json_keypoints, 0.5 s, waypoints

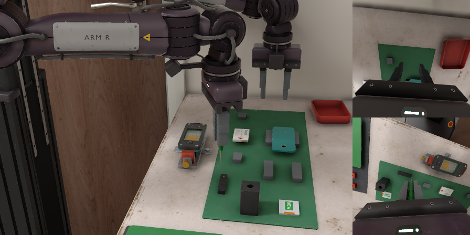R 374 -83 94, 0 1 -100, -38 92 1, 13. L 470 215 65, 0 0 -100, 100 1 0, 42. Base. Camera 464 -847 496, -20 88 -42, 98 21 -4
{"right": {"points": [374.4, -83.4, 214.5, 380.5, -98.0, 94.4, 367.9, -67.5, 94.6]}, "left": {"points": [469.9, 214.9, 185.4, 500.6, 215.2, 65.4, 438.8, 214.8, 65.5]}, "base": [0.0, 0.0, 0.000]}

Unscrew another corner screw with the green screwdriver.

{"right": {"points": [348.2, -10.4, 228.9, 341.5, -18.3, 108.9, 354.4, -2.6, 108.9]}, "left": {"points": [470.1, 215.0, 185.4, 500.8, 215.3, 65.3, 439.0, 214.9, 65.4]}}
